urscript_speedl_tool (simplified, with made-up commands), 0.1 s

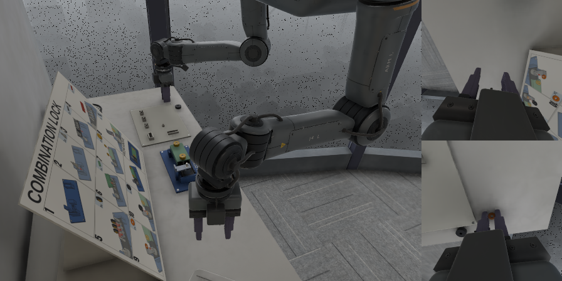R -181 584 1082, 0 100 0, -37 0 93, 16. L 13 505 364, 0 100 0, -100 0 -6, 49. Base. Camera 595, 1 60 80, 100 -2 0

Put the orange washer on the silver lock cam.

right: speedl(in_tool([-0.006, -0.007, -0.080, 0.00, 0.00, 0.00]), a=5)
right: rq_move(227)
left: speedl(in_tool([0.000, 0.000, 0.000, 0.00, 0.00, 0.00]), a=5)
left: rq_move(123)
set_base([0.000, 0.000, 0.00])
